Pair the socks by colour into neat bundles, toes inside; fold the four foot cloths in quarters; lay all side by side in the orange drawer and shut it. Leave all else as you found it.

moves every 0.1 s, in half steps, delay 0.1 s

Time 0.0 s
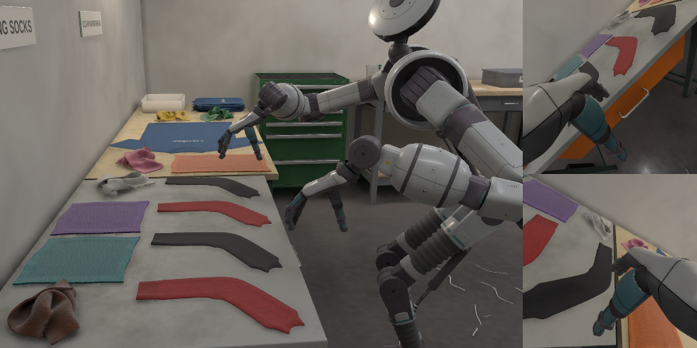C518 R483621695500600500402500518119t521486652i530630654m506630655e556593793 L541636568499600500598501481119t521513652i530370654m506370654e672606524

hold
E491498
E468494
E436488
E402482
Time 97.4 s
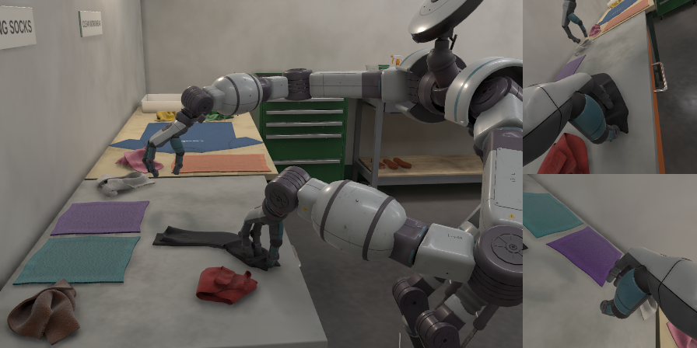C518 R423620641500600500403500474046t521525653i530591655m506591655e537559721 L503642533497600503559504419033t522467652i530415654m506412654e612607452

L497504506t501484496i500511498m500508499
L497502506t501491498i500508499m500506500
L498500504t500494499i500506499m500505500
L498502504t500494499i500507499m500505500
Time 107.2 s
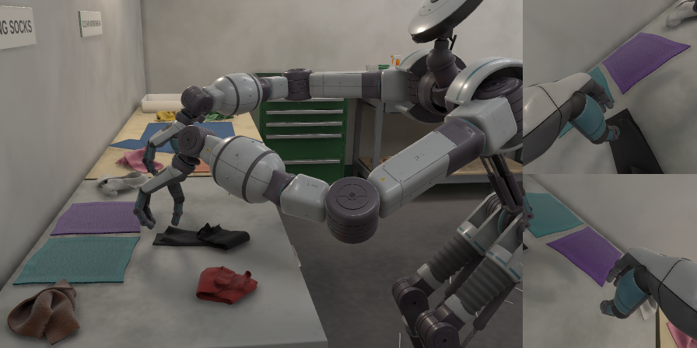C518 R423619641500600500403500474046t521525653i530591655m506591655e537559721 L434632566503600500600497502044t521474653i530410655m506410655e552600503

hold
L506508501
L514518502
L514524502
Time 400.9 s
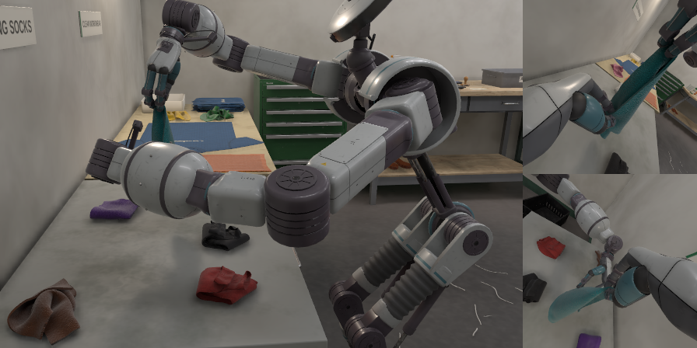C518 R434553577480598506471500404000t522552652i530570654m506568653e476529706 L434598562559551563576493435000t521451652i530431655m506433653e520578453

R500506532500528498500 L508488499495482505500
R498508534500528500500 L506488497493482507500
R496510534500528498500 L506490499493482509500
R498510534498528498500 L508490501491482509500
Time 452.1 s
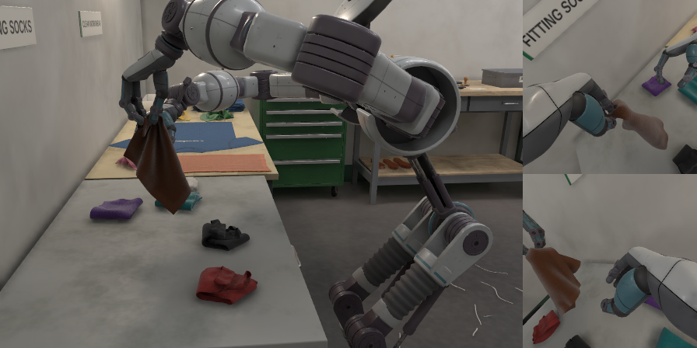C518 R426588600526560424406500467040t521528653i530588655m506588655e505562743 L434556544500600500596500472004t521454652i530430654m506430653e531516447

R498496496494502497500 L500502500502522500500
R497496496496502498500 L500502500502522498500
R497496496496502500500e498492500 L502500500500518498500
R498496496e498492500 L500500500500516500500
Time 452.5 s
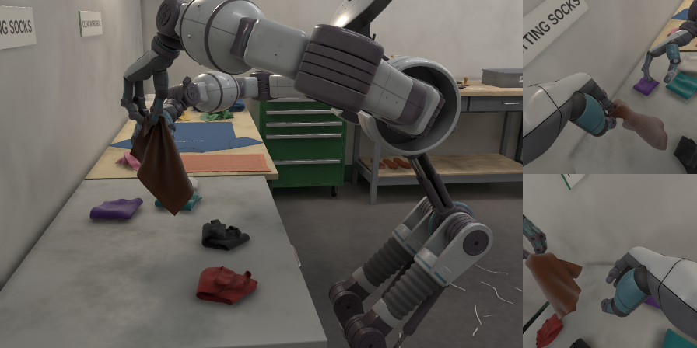C518 R426587599526557422405500469040t521528653i530588655m506588655e505562742 L434556544500600500590500456004t522454652i530430654m506430653e531519446

R500496496498502500500 L500500500502514500500
R498496496496502500500 L500500500502514500500e500502500
R498496496 L500500500500512500500
R498498498498500498500 L500500500500512500500
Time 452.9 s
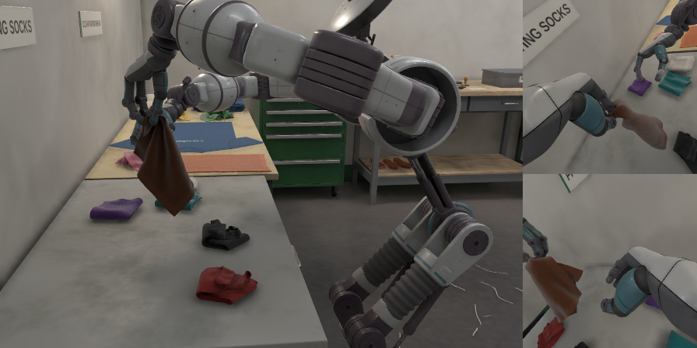C518 R426586598525555420405500470040t521528653i530588655m506588655e505562742 L434556544500600500585500447003t522454652i530430654m506430653e531520446

R500498498498500498500 L500500500500512500500
R498498498498502500500 L500500500500510500500
R498496496498502500500 L500500500500508498500
L500500500500506498500
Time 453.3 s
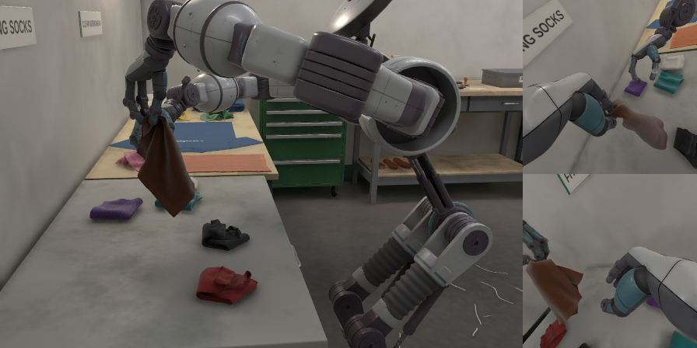C518 R425586598525554419404500471040t521528653i530588655m506588655e504562742 L434556545500600500580500440003t522454652i530430654m506430653e531521446

R500498498498500500500 L500500500500504500500
R500500500
hold
hold
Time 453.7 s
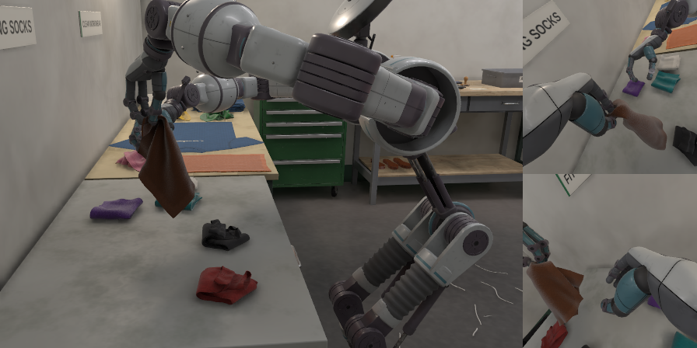C518 R425585597525553419404500471040t521528653i530588655m506588655e504562742 L434556545500600500579500439003t522454652i530430654m506430653e530521446

hold
hold
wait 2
L500496500496506503500
L502494502493512505500
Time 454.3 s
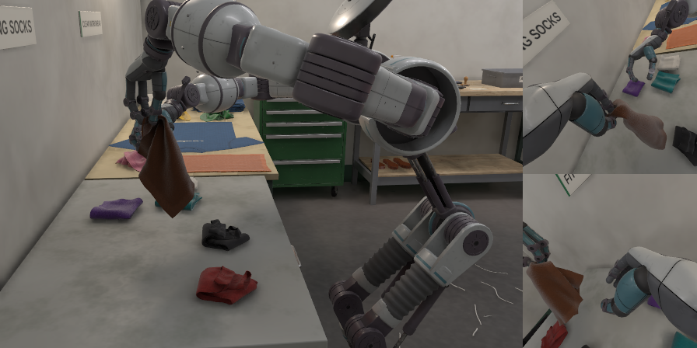C518 R425585597525553419404500471040t521528653i530588655m506588655e504562742 L434556544500600500579500438003t522454652i530430654m506430653e530521446

L502492502491516507500
L502492502491516509500
L502492502491516509500
L504492502491516509500
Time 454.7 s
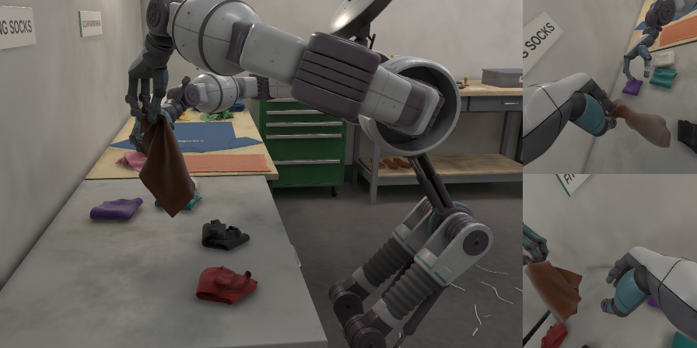C518 R425585597525553419404500471040t521528653i530588655m506588655e504562742 L434554545493600494571500430003t522454652i530430654m506430653e530521446

L502492502491518509500e502492500
L502492500491520511500
L502492502490520513500
L504494502490520513500
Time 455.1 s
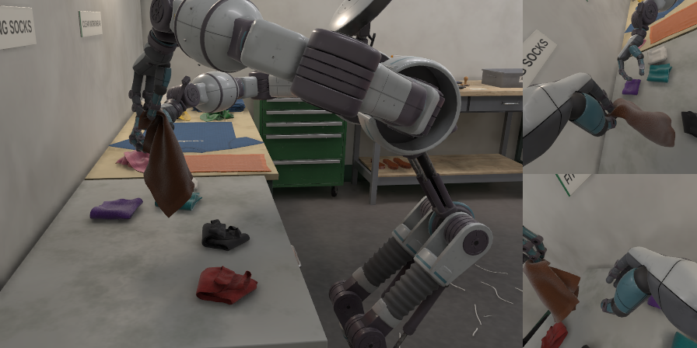C518 R425585597525553419404500471040t521528653i530588655m506588655e505562742 L434553545484598488561500421003t522454652i530430654m506430653e530520446

L504492502490522515500
L504492502490524515500
L504492502492524517500
L504492500492524517500
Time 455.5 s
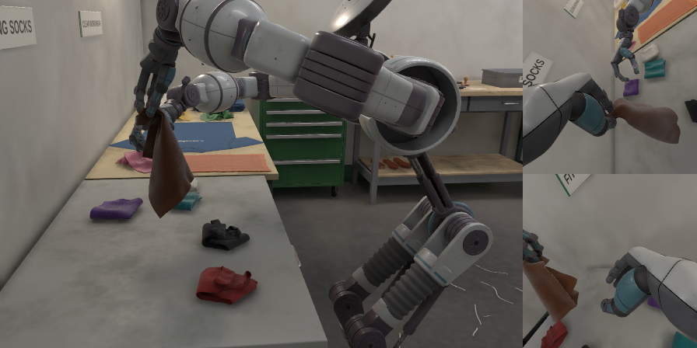C518 R425585597525553419404500471040t521528653i530588655m506588655e505562742 L434551545471594484547500412003t522453652i530430654m506430653e531522445

L504494500492526519500e513506492
L504494502494526519500
L504492502494526519500
L504492500494526519500
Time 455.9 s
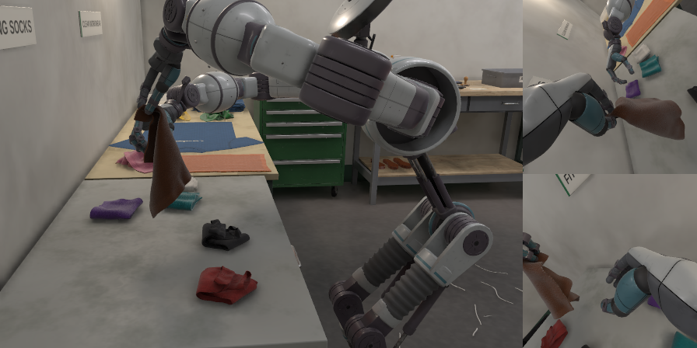C518 R425585597525553419404500471040t521528653i530588655m506588655e504562742 L435549546455588486529500404003t522453652i530429654m506430653e534524443

L504494500496526520500
L502496500498526520500
L502494500500524520500
L502496500500524520500e520516486
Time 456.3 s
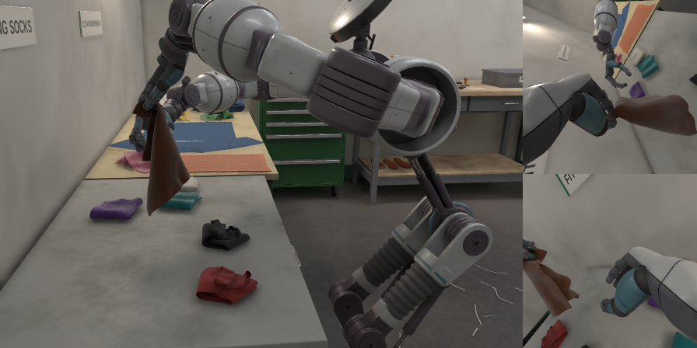C518 R425585597525553419404500471040t521528653i530588655m506588655e504562742 L435547546440579494511500401003t523453652i530429654m506430653e538529440

L502494500500524520500
L502494500500524518500
L502498498500522516500
L500496498502520516500
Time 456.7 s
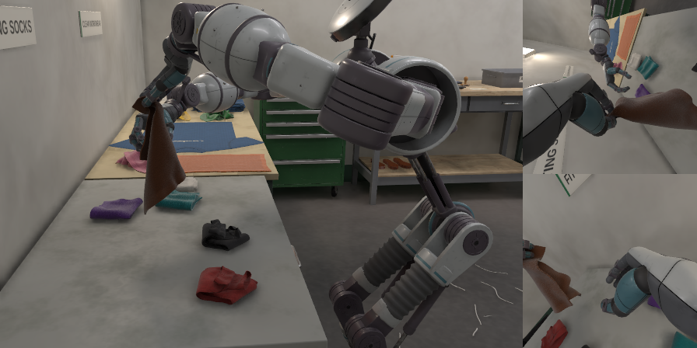C518 R425585597525553419404500471040t521528653i530588655m506588655e505562742 L435546547429570505493500400003t523453652i530429654m506430653e541533437

L500498498504520517500
L502496498504518515500
L502498498503516512500
L500498498503516512500
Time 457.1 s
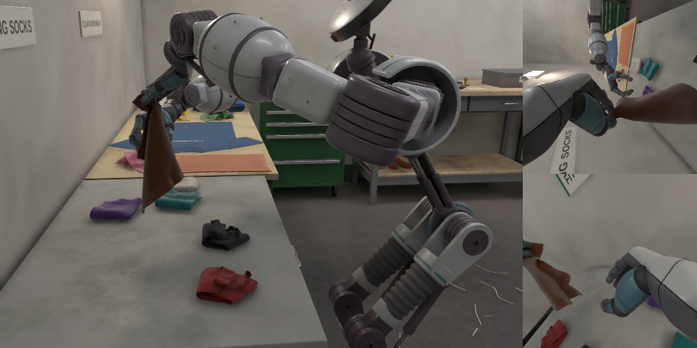C518 R425585597525553419404500471040t521528653i530588655m506588655e504562742 L435544547423561517479501402003t523452652i530429654m506430653e544538435

L500498498503514510500
L500498498503512510500
L500498498503510508500
L500498498503510508500
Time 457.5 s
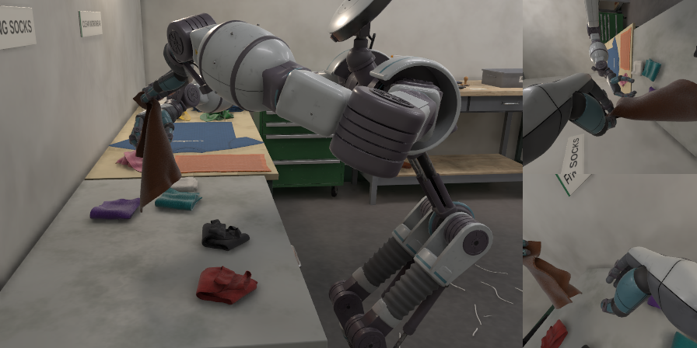C518 R425585597525553419404500471040t521528653i530588655m506588655e505562742 L435544547420554525470500405003t523452652i530429655m506430653e546542434

L500498498503510508500e506506497
L500500498503510506500
L500498500503508506500
L500498500501506506500
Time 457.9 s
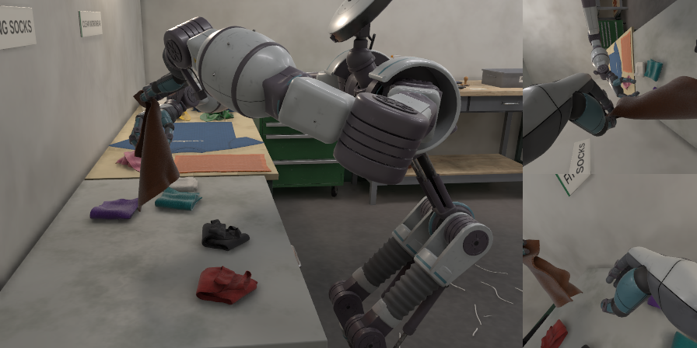C518 R425585597525553419404500471040t521528653i530588655m506588655e504562742 L435543547419549532463501407002t523452652i530429655m506430653e547544434

hold
L500500500500502500500
hold
hold
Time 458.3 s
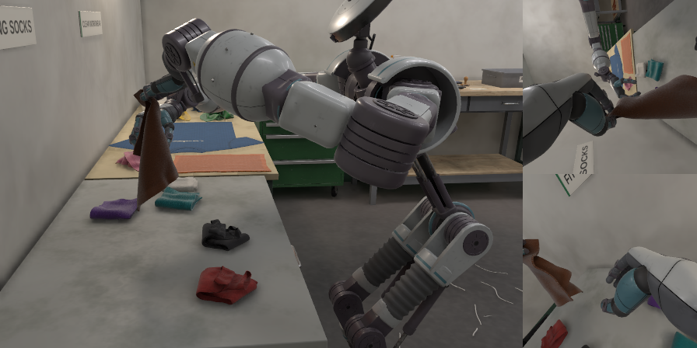C518 R425585597525553419404500471040t521528653i530588655m506588655e504562742 L435543547419547534461500408002t523452652i530429655m506430653e547544434

hold
hold
hold
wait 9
R513504475489506493500
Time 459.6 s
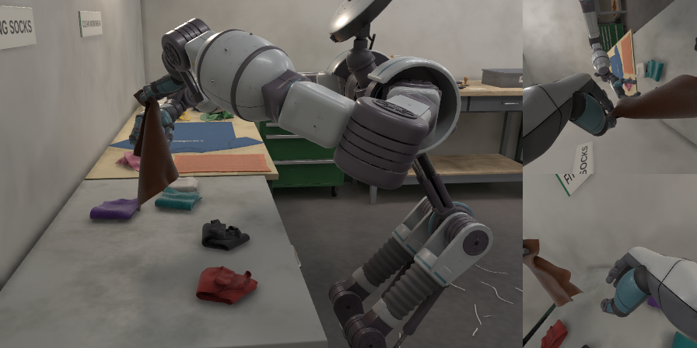C518 R425585597525553419404500471040t521528653i530588655m506588655e504562742 L435543547419547534461500408002t523452652i530429655m506430653e547544434

R524510453480512485500i500499500
R531514443476514483500
R529512443474516483500
R529512445476514485500
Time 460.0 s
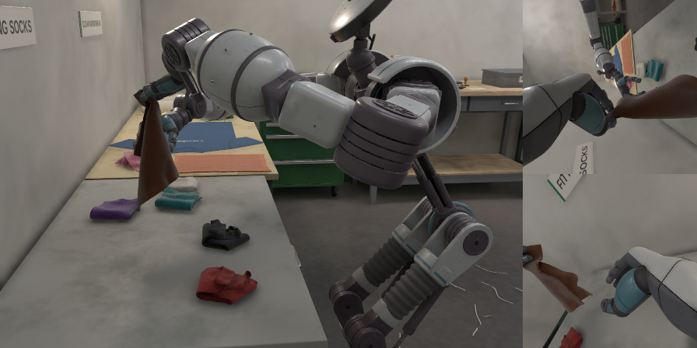C518 R431587586521536409402507480039t521528653i530587655m506588655e502566740 L435543547419547534461500408002t523452652i530429655m506430653e547544434

R526512449477512487500t501501500m500499500
R522508452481512490500
R517508456483510490500
R515506460487508494500
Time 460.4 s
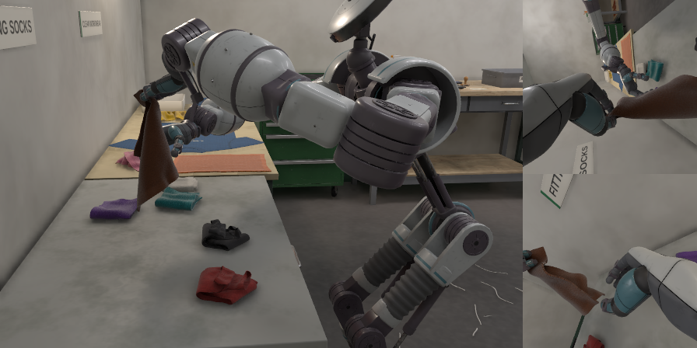C518 R435588575517521404402513486038t521529653i530587655m506587655e502584734 L435543547419547534461500408002t523452652i530429655m506430653e547544434

R511506461492506497500e496558469
R508506465e489538471
R506506465
R506508466
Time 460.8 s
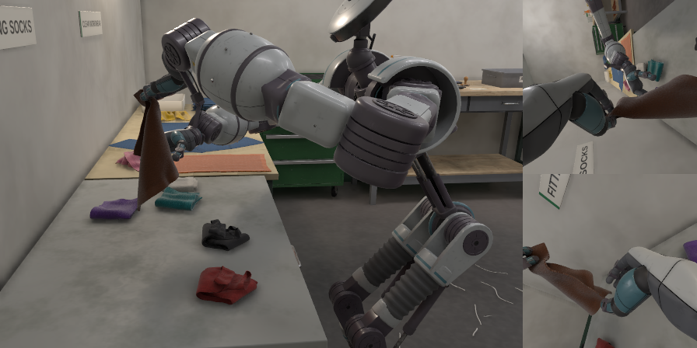C518 R438589567514518403402514488038t522529653i530587655m506587655e500594727 L435543547419547534461500408002t523452652i530429655m506430653e547544434

R504504468
R504506470
R505506472
R505504474
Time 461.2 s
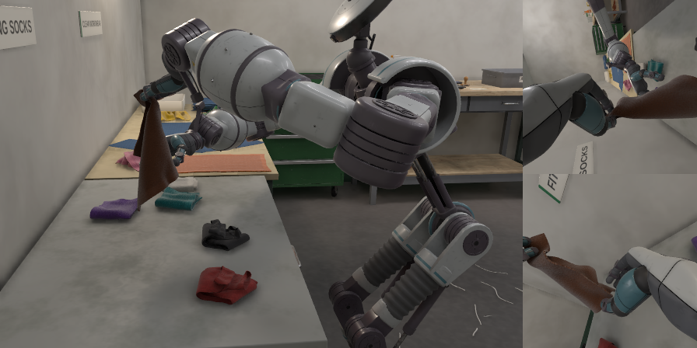C518 R438591561514518403402514488038t522529653i530587655m506587655e498599722 L435543547419547534461500408002t523452652i530429655m506430653e547544434

R503504476
R503504478
R502506482
hold
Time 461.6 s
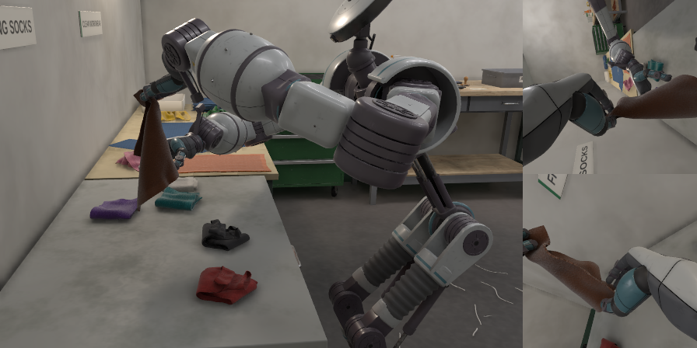C518 R439591556514518403402514488038t522529653i530587655m506587655e496603717 L435543547419547534461500408002t523452652i530429655m506430653e547544434

hold
R500498500
hold
hold
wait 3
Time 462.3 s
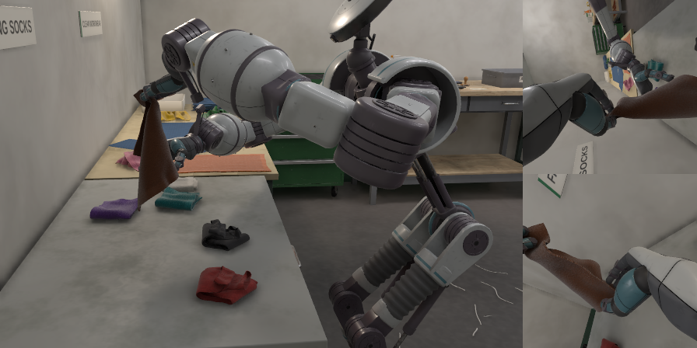C518 R439591555514517403402514488035t522530653i530586654m506586654e496603717 L435543547419547534461500408002t523452652i530428655m506430653e547544434

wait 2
Rt500501500i500498500m500498500
Ri500499500m500499500
Rt500505499i500497499m500498499
Rt500501500i500499500m500499500
hold
Rt500504500i500497500m500498500
Rt499500500i500499500m500499500
Rt500501500i500499500m500499500
Rt500505499i500497499m500497499
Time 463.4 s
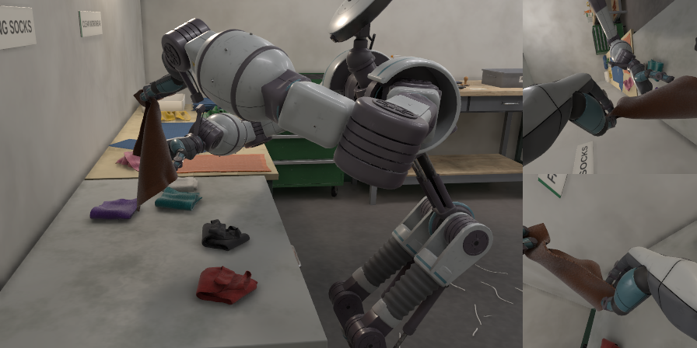C518 R439591555514517403402514488031t521532653i530583654m506584654e496603717 L435543547419547534461500408002t523452652i530428655m506430653e547544434

Rt500502500i500498500m500497500
Ri500499500m500499500
Rt500504499i500497500m500499500
Rt500501500i500499500m500498500
Rm500499500
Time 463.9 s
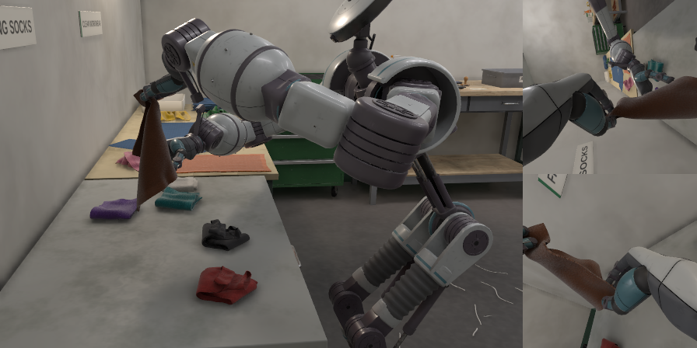C518 R439591555514517403402514488024t521537652i530580654m506582654e496603717 L435543547419547534461500408002t523452652i530428655m506430653e547544434

Rt500505499i500497499m500498499
Rt500500501i500499500m500499500
Rt500502500
Rt500497501i500502501m500501501
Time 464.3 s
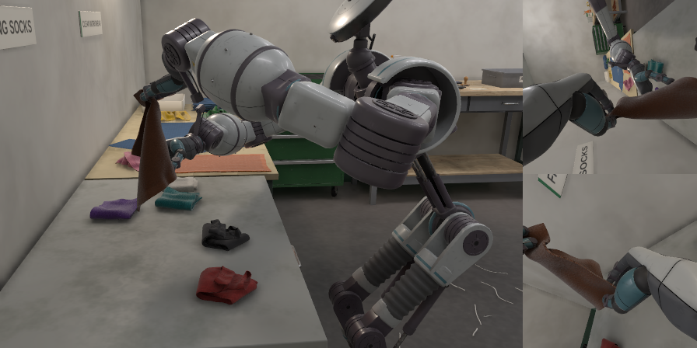C518 R439591555514517403402514488021t521538653i530579654m506580654e496603717 L435543547419547534461500408002t523452652i530428655m506430653e547544434

Rt500501500i500501500m500501500
Rt500505499i500497500m500499500
Rt500502500i500498500m500497500
Ri500501500m500499500
Rt500505499i500498499m500498499
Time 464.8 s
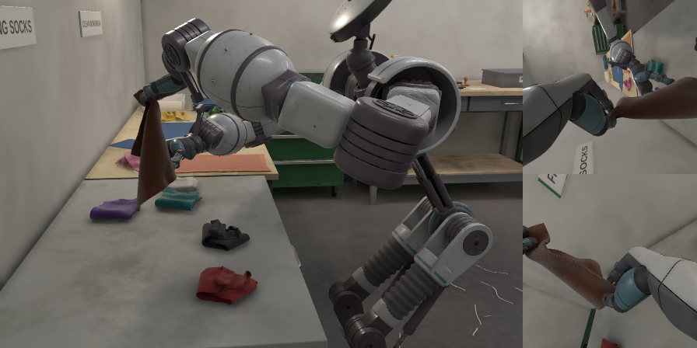C518 R439591555514517403402514488018t521540653i530578654m506578654e496603717 L435543547419547534461500408002t523452652i530429655m506430653e547544434

Rt500500501i500498500m500498500
Rt500502499m500499500
Rt501506498i500496499m500497499
Rt500498500i500500501m500499500
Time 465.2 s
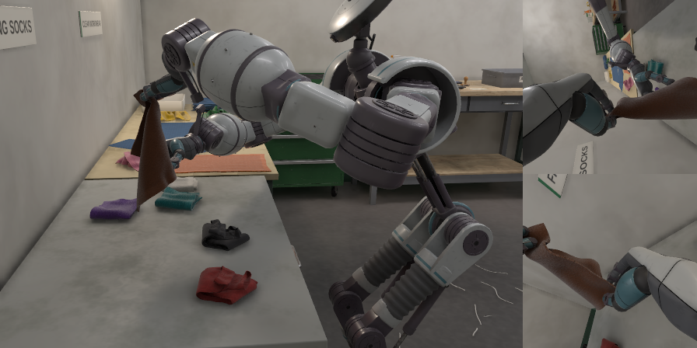C518 R439591555514517403402514488012t522543652i530576654m506576654e496603717 L435543547419547534461500408002t523452652i530429655m506430653e547544434

Rt500500501i500501500
Rt500502500i500499500
Rt500504499
Rm500499500
Rt500506498i500496499m500497499
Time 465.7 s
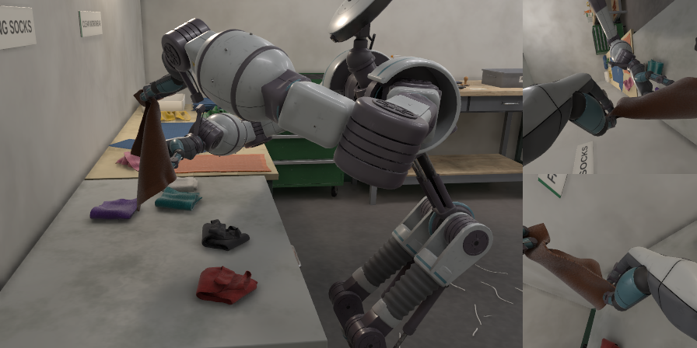C518 R439591555514517403402514488009t522546652i530574654m506576654e496603717 L435543547419547534461500408002t523452652i530429655m506430653e547544434

Rt501509497i500494498m500496498
Rm500497499
hold
hold
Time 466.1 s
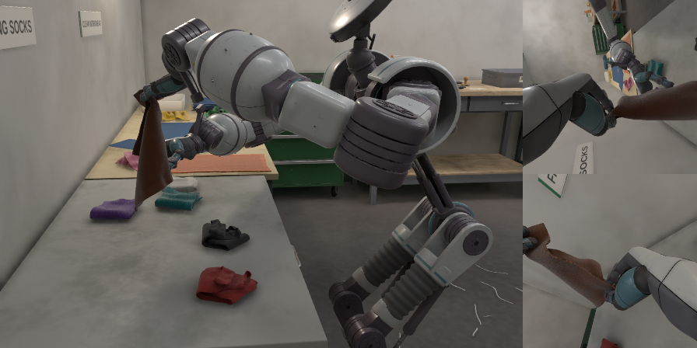C518 R439591555514517403402514488002t522550650i530571653m506572653e496603717 L435543547419547534461500408002t523452652i530429655m506430653e547544434

Ri500496499m500499500
Rt500506499
hold
Ri499495499m500499500
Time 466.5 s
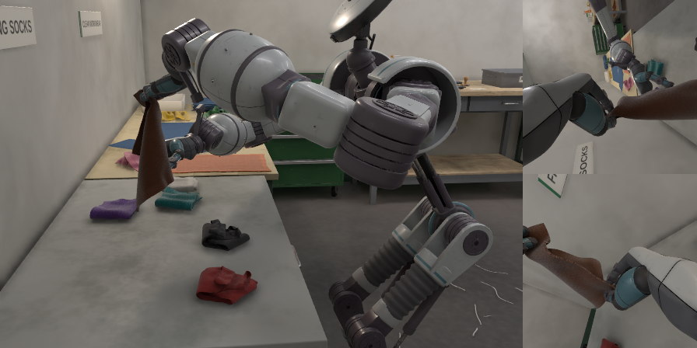C518 R439591555514517403402514488001t522550651i530572653m506572653e496603717 L435543547419547534461500408002t523452652i530429655m506430653e547544434

Rt501507498i499494498m500498499
Ri499493498
Ri500493498
hold
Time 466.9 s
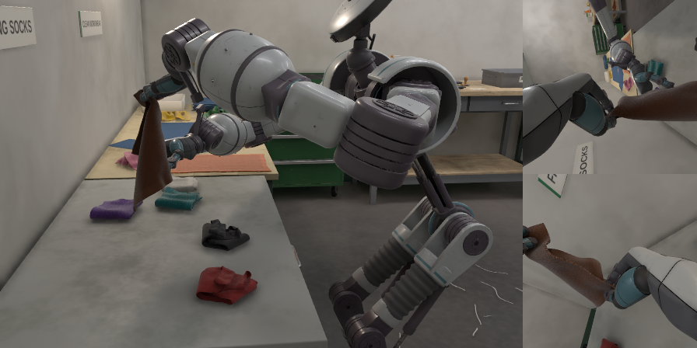C518 R439591555514517403402514488001t522551651i529572654m506571653e496603717 L435543547419547534461500408002t523452652i530429655m506430653e547544434

Rm500498500
hold
hold
Rt501508498i500493498
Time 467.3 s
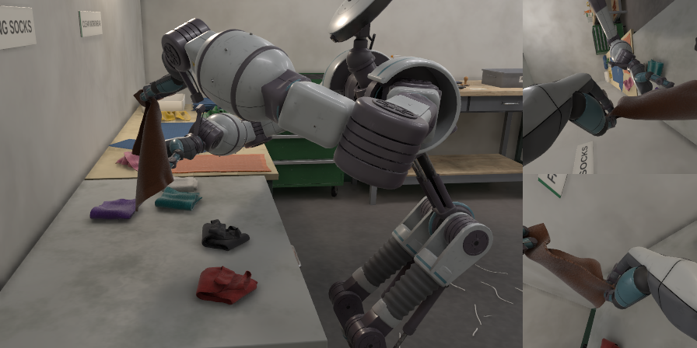C518 R439591555514517403402514488000t522550651i530572654m506570653e496603717 L435543547419547534461500408002t523452652i530429655m506430653e547544434

hold
hold
R498488514512498503500t500509497i499492497m500498499e486450518 L502508484497492494500
R494476530522496505500i499491497 L504514468494486485500
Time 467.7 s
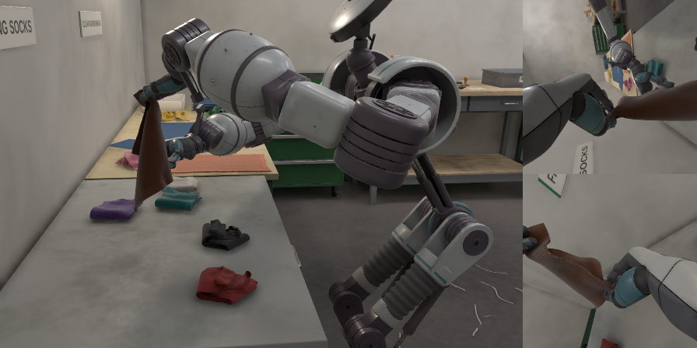C518 R439592556515518403402514488000t522551652i530572654m506570653e495600718 L435543546419548534462500408002t523452652i530429655m506430653e547544433

R491466537527496507500 L507514463494482481500
R494470534529496508500 L506518465494482479500
R494470530527496507500 L504518468494482479500
R493472525527496507500 L501520472494480479500
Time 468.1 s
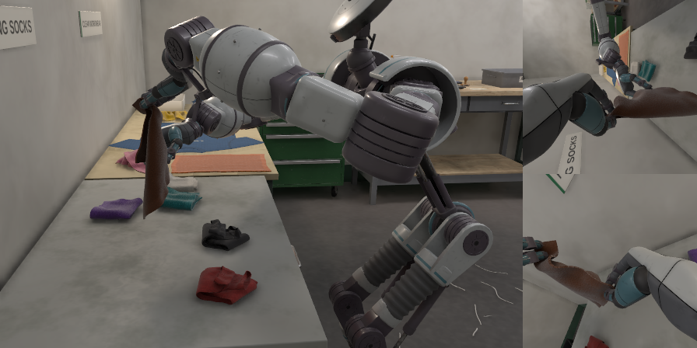C518 R438586563515538409401511488000t522551652i530572654m505570653e491581724 L436547538423560521474501403002t523452652i530429655m506430653e550541432

R494474519528496505500 L499518478494480479500
R496472514526498505500t501509497e482436498 L500518482495482477500
R497474510523498507500 L500518486497482477500
R497474508523498507500 L499518490496482479500
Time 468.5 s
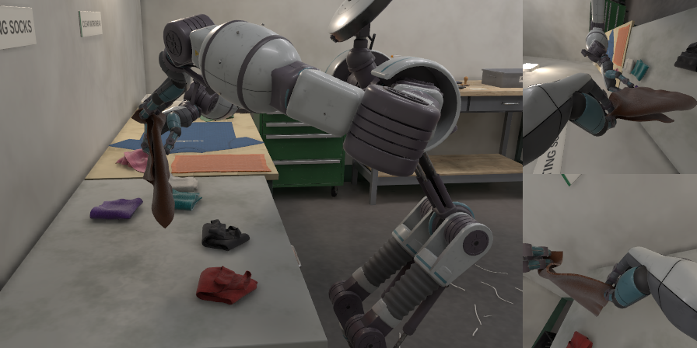C518 R437581567515554417401509488000t522551652i530572654m505570653e488568724 L436552533432572509488500401002t522452652i530429654m506430653e549538433

R497476506525498507500 L499520492498482480500
R497474506523498507500 L499518492498482480500e487482508
R497474506523498507500 L501520492499482478500e491482505
R498474504523498507500 L501520492501482478500
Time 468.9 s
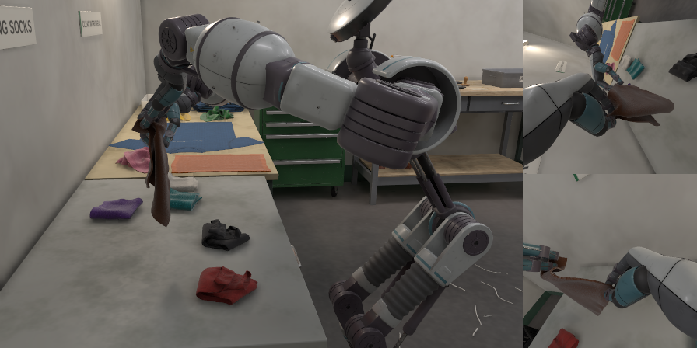C518 R436576569513569428401506488000t522551652i530572654m505570653e484559721 L436557530443582499501500400002t522452652i530429654m506430653e547535434

R498474504521498507500 L499520492501480478500
R498480502521500507500 L499520492500480480500
R498478502521500507500 L498520496502482480500
R498478502521500507500e485454478 L498522496505482478500
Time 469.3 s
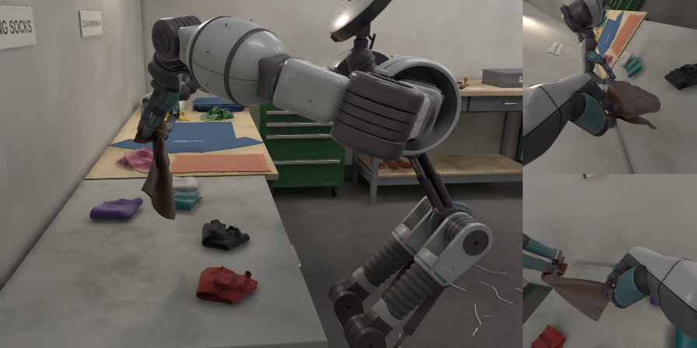C518 R435572571509580440401502488000t522551652i530572654m505570653e481551717 L437562529458590493516500401002t522452652i530429654m506430653e544534436

R498478502522498505500 L498520496505482478500
R500478500522498505500 L500520496504482480500
R500480498522500505500 L498522496504482480500
R500480498520500504500 L498522498506482481500
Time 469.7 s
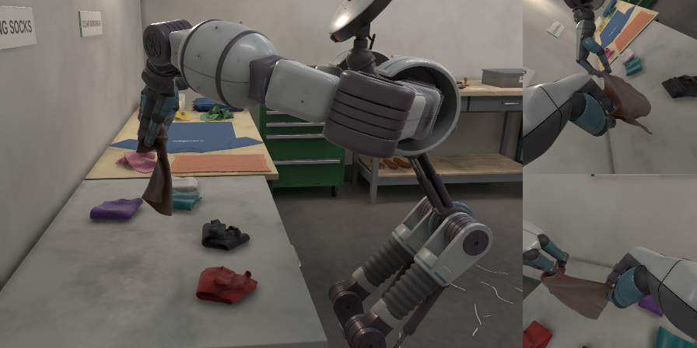C518 R435568572506588454401501487000t522551652i530572654m505570653e477542712 L438567528473596492529500404002t521452652i530429654m506430653e541534437

R500480496520500504500 L498522500508482481500e491496505
R500482496522500503500 L498524500508482481500
R501482494522500503500 L498524504509480479500
R501480492522500503500 L497528508511480479500
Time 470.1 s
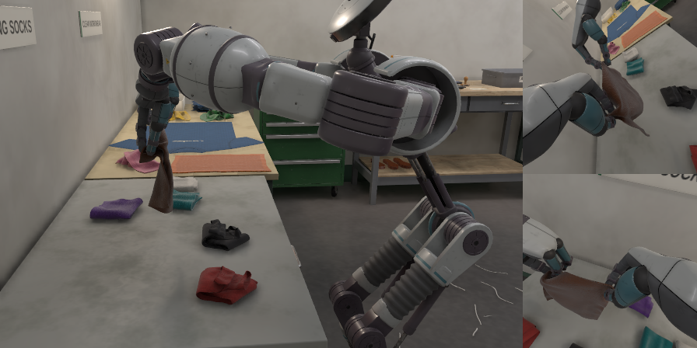C518 R435564571504594467401500488000t522550652i530572654m505569653e474534705 L438572528489599495542500409002t521452652i530429654m506430653e539534438

R501480490524500503500 L495530511511480479500
R501480490526500503500 L494532513513478479500
R501482490526500503500e490450452 L496532516515478480500
R501482488524500503500e492450453 L498532518515478480500e493508505
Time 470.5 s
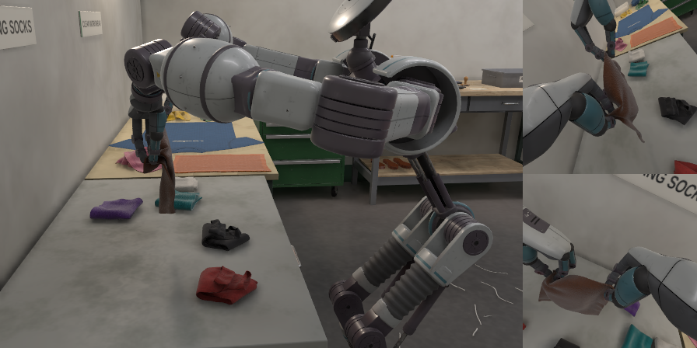C518 R435560570502599485401500488000t522550652i530572654m505569653e472525695 L437578531505600504556500417002t521452652i530429654m506430653e536537439

R501480488522500503500 L498532518514480482500e494506503
R501482488522500503500 L496530520516480484500
R501486490522500503500 L496532518516480484500
R501486490520500502500 L496526516516482484500
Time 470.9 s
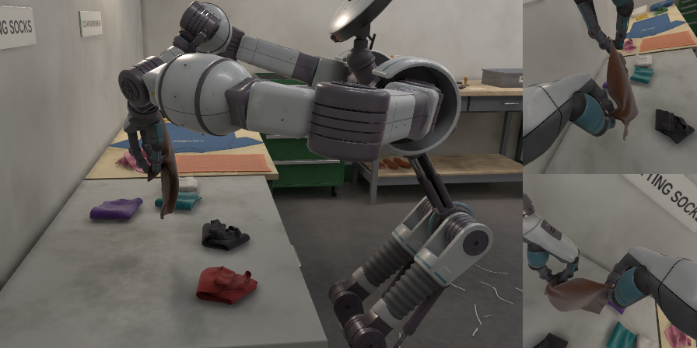C518 R435556569500600501401500488000t522550652i530572654m506569653e470517685 L437585536518597517568500426002t520452651i530429654m506429653e534539440

R501490492516500502500 L498522514514482488500
R501490494512500501500 L498518514511484489500
R500492496508500501500 L499512510511486491500
R500494496506500503500 L499510506511488491500
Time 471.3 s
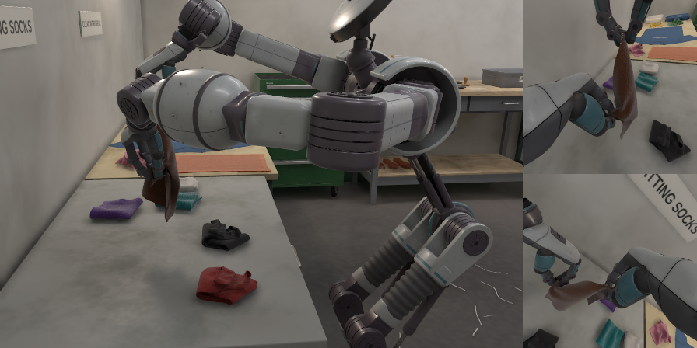C518 R435554567499599512401500488000t522550652i530572654m506569653e470513679 L437589539525593529576500435002t520452651i530429654m506429653e534542440

L500506502509492495500
L500500498506494497500t504483494i499514495m500505498
L500500498504494497500t503487496i499511496m500503499
L500500500504494497500t503489497i499510497
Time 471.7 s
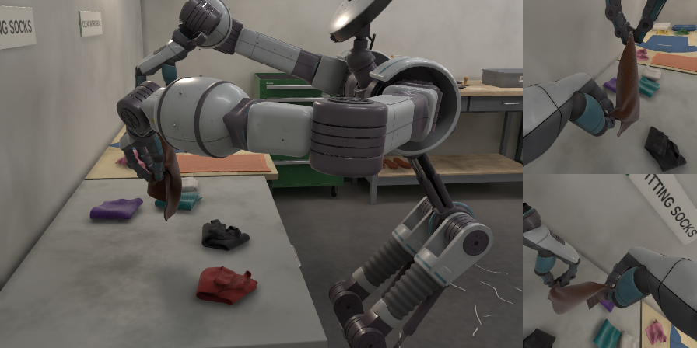C518 R435554567498599514401500488000t522550652i530572654m506569653e470512678 L437590539527590536580500440002t520452651i530430654m506429653e536543439

L500502500504494497500t503493498i500507497m500501499
Lt502500500i500501499m500499500
L500500498504496498500t502507501i500495500m500495501
L500500498504494497500t501505501i500497500m500498501
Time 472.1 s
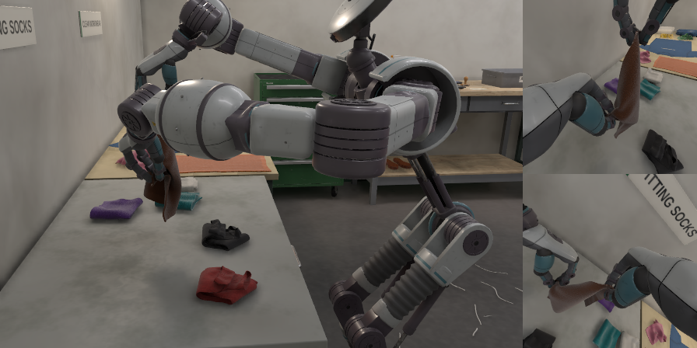C518 R435554567498599514401500488000t522550652i530572654m506569653e470512678 L437590540527588539582500443005t520454652i530428654m506428654e537544438

L500502498507492495500t501508501i500494500m500495501
L498502496509492495500t500504500i500498500m500498500
L499504490511490495500t500505500i500495500m500495500
L498508484513488494500t500501500i500499500m500499500e519504490
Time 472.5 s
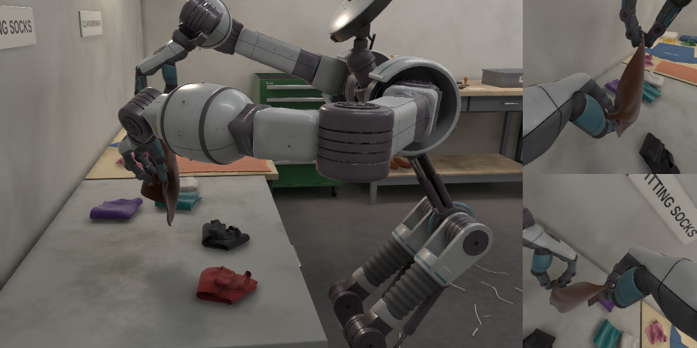C518 R435554567498599513401500488000t522550652i530572654m506569653e470512678 L437590539528585545585500448018t521461653i530423654m506423654e539546437

L498512480515486490500t500504500i500496500m500496500e519512490
L497512475517486490500t500502500i500498500m500498500e526518487
L498518469521484490500t500505500i500495500m500495500e528524487
R500500500 L496516465523482491500t500502500i500498500m500498500
